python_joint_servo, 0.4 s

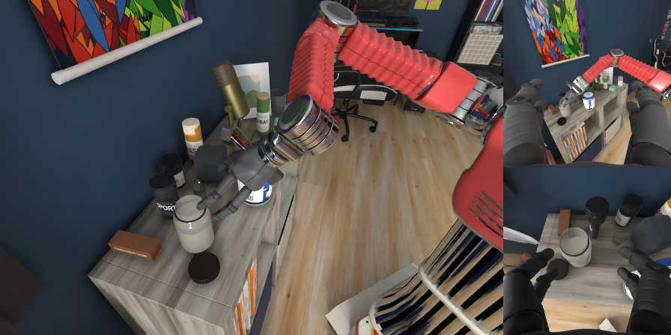R joints -47 136 58 106 -114 82 11, 646 -333 154, 53 -43 -73, -63 -77 0, 97, tips 18 -57 147, 18 56 147, -18 57 147, -18 -57 147. L joints 76 24 -13 115 -78 73 -101, 453 41 442, 9 -99 -7, -99 -8 -14, 126, tips 18 74 147, 18 -74 147, -18 -74 147, -18 74 147. Torso joints 275. Camera 749 51 535, -32 -70 -63, -90 43 -2
right.servo_j([-0.814, 2.369, 1.009, 1.856, -1.983, 1.426, 0.196])
right.gripper.move(0.097)
right.move_thumb(0.018, -0.057, 0.147)
right.move_index(0.018, 0.056, 0.147)
right.move_middle(-0.018, 0.057, 0.147)
right.move_ring(-0.018, -0.057, 0.147)
left.servo_j([1.334, 0.427, -0.219, 2.016, -1.357, 1.269, -1.760])
left.gripper.move(0.126)
left.move_thumb(0.018, 0.074, 0.147)
left.move_index(0.018, -0.074, 0.147)
left.move_middle(-0.018, -0.074, 0.147)
left.move_ring(-0.018, 0.074, 0.147)
torso.move(0.275)

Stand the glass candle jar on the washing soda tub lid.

right.servo_j([-0.820, 2.246, 1.010, 1.867, -2.073, 1.174, -0.123])
right.gripper.move(0.098)
right.move_index(0.018, 0.057, 0.147)
right.move_middle(-0.018, 0.057, 0.146)
left.servo_j([1.336, 0.427, -0.219, 2.015, -1.357, 1.269, -1.759])
